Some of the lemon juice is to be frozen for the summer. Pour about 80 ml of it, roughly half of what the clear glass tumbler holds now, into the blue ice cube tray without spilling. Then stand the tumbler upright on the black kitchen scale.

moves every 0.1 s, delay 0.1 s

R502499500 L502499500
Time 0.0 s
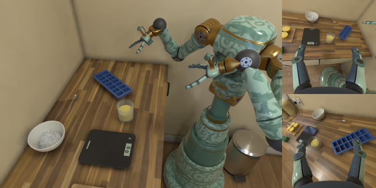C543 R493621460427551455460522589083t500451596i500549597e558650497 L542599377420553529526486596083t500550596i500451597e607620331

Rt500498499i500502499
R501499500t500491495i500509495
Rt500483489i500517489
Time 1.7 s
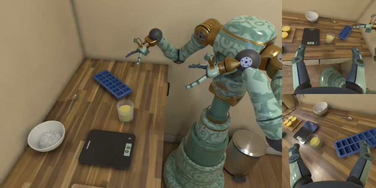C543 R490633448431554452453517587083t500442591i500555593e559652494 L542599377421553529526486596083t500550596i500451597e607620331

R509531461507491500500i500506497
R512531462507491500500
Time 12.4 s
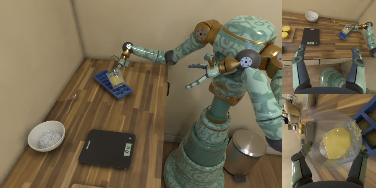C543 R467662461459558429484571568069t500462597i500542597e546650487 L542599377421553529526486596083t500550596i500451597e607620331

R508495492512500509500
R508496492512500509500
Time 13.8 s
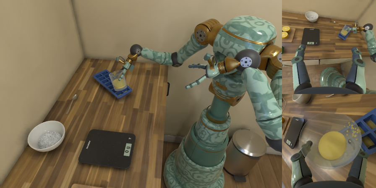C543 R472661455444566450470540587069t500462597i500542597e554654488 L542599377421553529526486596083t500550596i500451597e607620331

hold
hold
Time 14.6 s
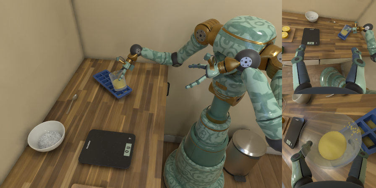C543 R472661455444566450470540587069t500462597i500542597e554654488 L542599377421553529526486596083t500550596i500451597e607620331

R502492490504499503500
R502491484506498505500
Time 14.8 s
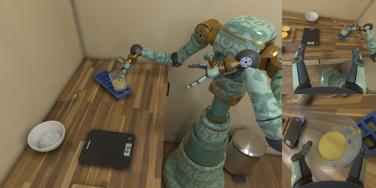C543 R472660453443566452469538587069t500462597i500542597e554654488 L542599377421553529526486596083t500550596i500451597e607620331

R502491474509497507500
R502491465510497508500
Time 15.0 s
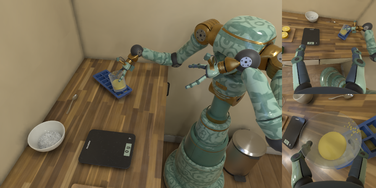C543 R472658449441567454466531589069t500462597i500542597e553654487 L542599377421553529526486596083t500550596i500451597e607620331

R502492456511496509500
R501493449511494510500
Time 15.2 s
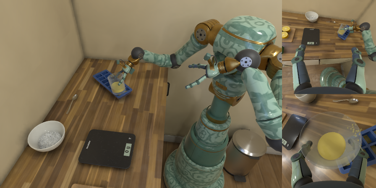C543 R472657441438567458462522590069t500462597i500542597e551654484 L542599377421553529526486596083t500550596i500451597e607620331

R500495446510494509500
R500496446509494508500t500537492
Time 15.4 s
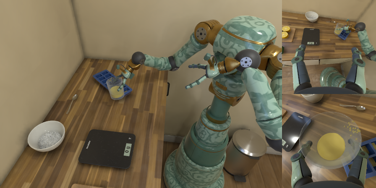C543 R471656429435565461457511590069t500462597i500541597e548654479 L542599377421553529526486596083t500550596i500451597e607620331

R499498447507494507500
R497500447504494505500
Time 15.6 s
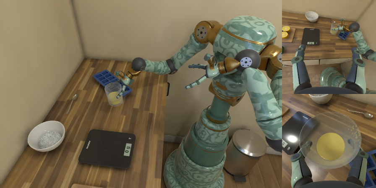C543 R471655417433564462453503588069t500462597i500541597e544655472 L542599377421553529526486596083t500550596i500451597e607620331

R496501447502494503500
R495502448501495501500e486491462
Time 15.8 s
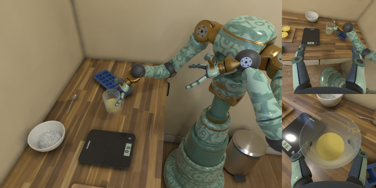C543 R469656405433563461449499586069t500462597i500541597e542654464 L542599377421553529526486596083t500550596i500451597e607620331

R494504448500495500500
R494506449499494500500
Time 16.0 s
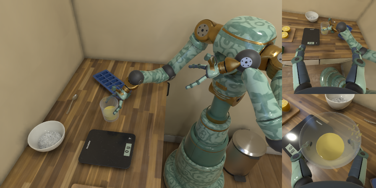C543 R468657394434563459446498584069t500462597i500541597e539653456 L542599377421553529526486596083t500550596i500451597e607620331

R495508451499494500500
R495511455500494500500
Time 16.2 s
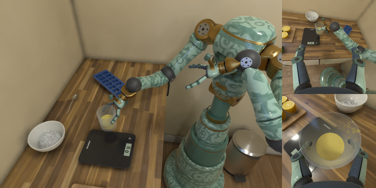C543 R466659382437563456442499581069t500462597i500541597e537650447 L542599377421553529526486596083t500550596i500451597e607620331

R496513463500495500500
R498514472500497500500
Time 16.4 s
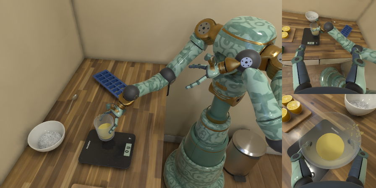C543 R465662373439563453438498579069t500462597i500541597e535646439 L543599377421553529526486596083t500550596i500451597e607620331

R499513482
R500512490500499500500
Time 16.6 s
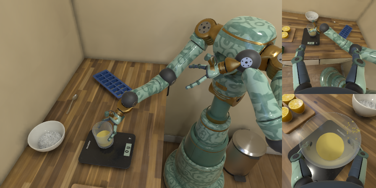C543 R464666367439564452437498578069t500462597i500541597e535643434 L543599377421553529526486596083t500550596i500451597e607620331

R501509496
R501505500
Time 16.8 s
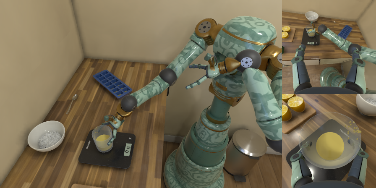C543 R464668365440564452436498577069t500462597i500541597e535642431 L543599377421553529526486596083t500550596i500451597e607620331

R501501501
hold
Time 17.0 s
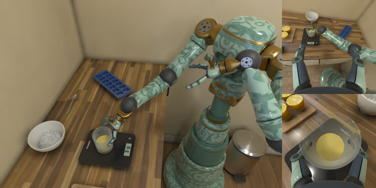C543 R464669365440564452436498577069t500462597i500541597e535641431 L543599377421553529526486596083t500550596i500451597e607620331

hold
R502500501t500520500i500467497
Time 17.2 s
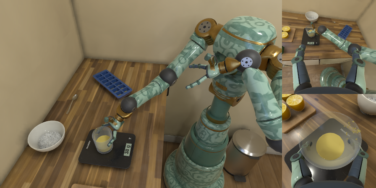C543 R464669365440563452436498577069t500462597i500541597e535641431 L543599377421553529526486596083t500550596i500451597e607620331

R502501501t500499500i500499500
Rt500498500i500502500
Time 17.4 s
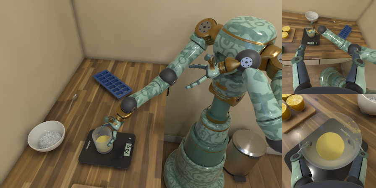C543 R464670365440563451436499577070t500462597i500542597e535641431 L543599377421553529526486596083t500550596i500451597e607620331

Rt500496500i500503501
R503498503t500491500i500509499
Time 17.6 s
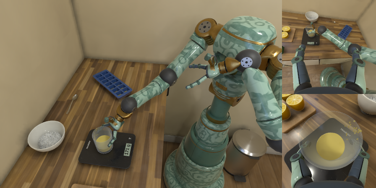C543 R464670365440564452436499577074t500460597i500544596e535641430 L543599377421553529526486596083t500550596i500451597e607620331

R506494505t500479492i500520491
R510488509i500515493
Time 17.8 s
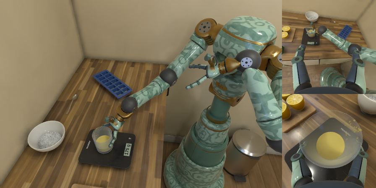C543 R464669365440564452436498577083t500454597i500549596e535642431 L543599377421553529526486596083t500550596i500451597e607620331

R514483512t500488493i500509494
R518477516i500502498
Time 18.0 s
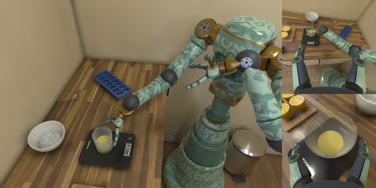C543 R467667367440564452436498577083t500441591i500560591e536644433 L543599377421553529526486596083t500550596i500451597e607620331

R521471518e504511519
R522468519e501508517
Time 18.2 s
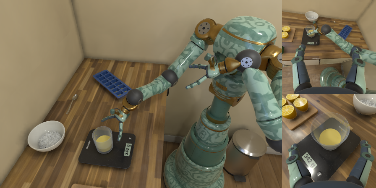C543 R471661370440564452436498577083t500439589i500561590e538647436 L543599377421553529526486596083t500550596i500451597e607620331

R521468517e501505512
R517471514e500502507
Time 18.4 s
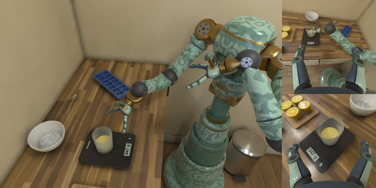C543 R474656373440563452436498577083t500439589i500561590e538649441 L543599377421553529526486596083t500550596i500451597e607620331

R513476510e499500504
R508484507
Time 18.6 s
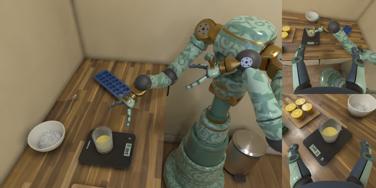C543 R479648377440564452436498577083t500439589i500561590e538650443 L543599377421553529526486596083t500550596i500451597e607620331

R505490505
hold
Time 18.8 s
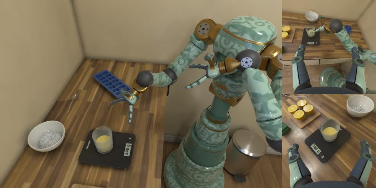C543 R480646378440564452436498577083t500439589i500561590e538650443 L543599377421553529526486596083t500550596i500451597e607620331

hold
hold
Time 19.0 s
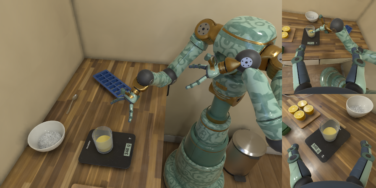C543 R480645378440564452436498577083t500439589i500561590e538650443 L543599377421553529526486596083t500550596i500451597e607620331

hold
hold
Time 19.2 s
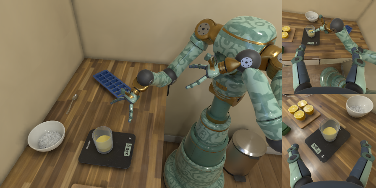C543 R480645378440564452436498577083t500439589i500561590e538650443 L543599377421553529526486596083t500550596i500451597e607620331

hold
R500499501
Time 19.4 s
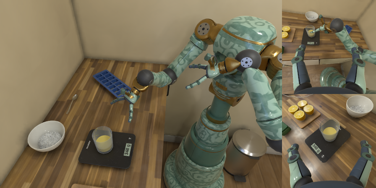C543 R480645378440564452436498577083t500439589i500561590e538650443 L543599377421553529526486596083t500550596i500451597e607620331

hold
hold
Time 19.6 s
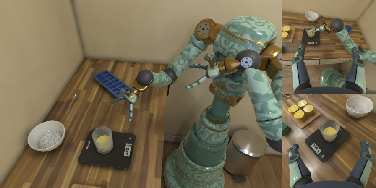C543 R480645378440564452436498577083t500439589i500561590e538650443 L543599377421553529526486596083t500550596i500451597e607620331

hold
hold
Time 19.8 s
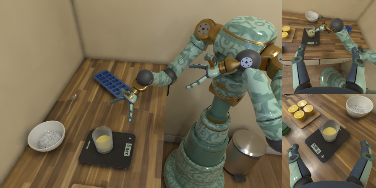C543 R480645378440564452436498577083t500439589i500561590e538650443 L543599377421553529526486596083t500550596i500451597e607620331

hold
hold
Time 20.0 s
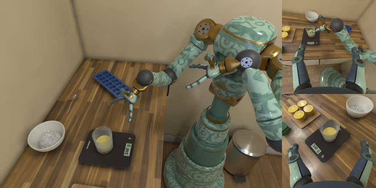C543 R480645378440564452436498577083t500439589i500561590e538650443 L543599377421553529526486596083t500550596i500451597e607620331

hold
hold
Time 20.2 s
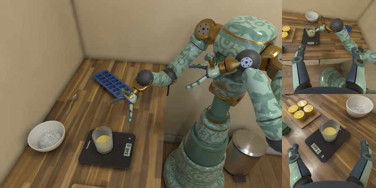C543 R480645378440564452436498577083t500439589i500561590e538650443 L543599377421553529526486596083t500550596i500451597e607620331

hold
hold
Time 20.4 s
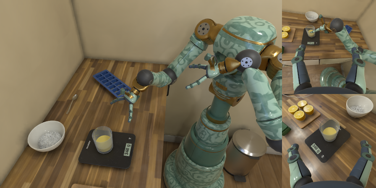C543 R480645378440564452436498577083t500439589i500561590e538650443 L543599377421553529526486596083t500550596i500451597e607620331

hold
hold
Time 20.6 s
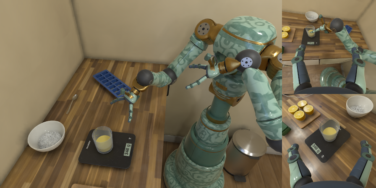C543 R480645378440564452436498577083t500439589i500561590e538650443 L543599377421553529526486596083t500550596i500451597e607620331

hold
hold
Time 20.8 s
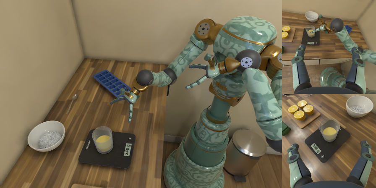C543 R480645378440564452436498577083t500439589i500561590e538650443 L543599377421553529526486596083t500550596i500451597e607620331

hold
hold
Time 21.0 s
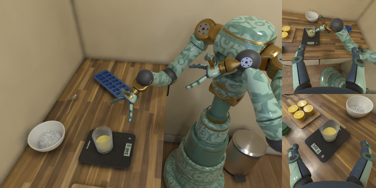C543 R480645378440564452436498577083t500439589i500561590e538650443 L543599377421553529526486596083t500550596i500451597e607620331

done
